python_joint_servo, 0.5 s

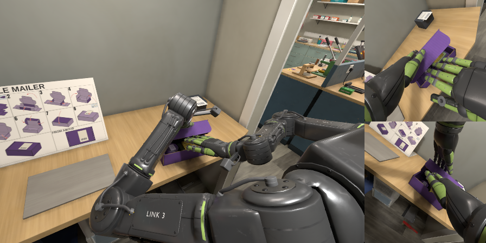R joints 66 4 -92 121 16 -98 92, 354 125 975, 20 16 -97, 93 27 23, 28, tips 56 104 74, 27 143 97, 4 151 106, -18 145 98, -40 123 85. L joints 44 42 -35 122 53 -96 36, 440 166 1012, -13 -4 -99, -94 31 11, 31, tips 55 -104 74, 26 -146 93, 4 -154 101, -18 -145 98, -39 -123 85. Torso joints 471. Base. Camera 8 404 1454, 73 -37 -58, -39 -91 10
right.servo_j([1.150, 0.066, -1.601, 2.108, 0.278, -1.718, 1.609])
right.gripper.move(0.028)
right.move_thumb(0.056, 0.104, 0.074)
right.move_index(0.027, 0.143, 0.097)
right.move_middle(0.004, 0.151, 0.106)
right.move_ring(-0.018, 0.145, 0.098)
right.move_little(-0.040, 0.123, 0.085)
left.servo_j([0.768, 0.731, -0.607, 2.136, 0.933, -1.668, 0.633])
left.gripper.move(0.031)
left.move_thumb(0.055, -0.104, 0.074)
left.move_index(0.026, -0.146, 0.093)
left.move_middle(0.004, -0.154, 0.101)
left.move_ring(-0.018, -0.145, 0.098)
left.move_little(-0.039, -0.123, 0.085)
torso.move(0.471)
base.move(0.000, 0.000, 0.000)

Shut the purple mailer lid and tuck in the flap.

right.servo_j([1.158, 0.140, -1.637, 2.115, 0.261, -1.595, 1.584])
right.gripper.move(0.030)
right.move_thumb(0.056, 0.104, 0.075)
right.move_index(0.027, 0.143, 0.098)
right.move_middle(0.003, 0.158, 0.094)
right.move_ring(-0.018, 0.144, 0.097)
right.move_little(-0.040, 0.123, 0.086)
left.servo_j([0.747, 0.735, -0.623, 2.147, 0.929, -1.672, 0.635])
left.gripper.move(0.016)
left.move_index(0.028, -0.136, 0.104)
left.move_middle(0.004, -0.153, 0.102)
left.move_ring(-0.018, -0.145, 0.097)
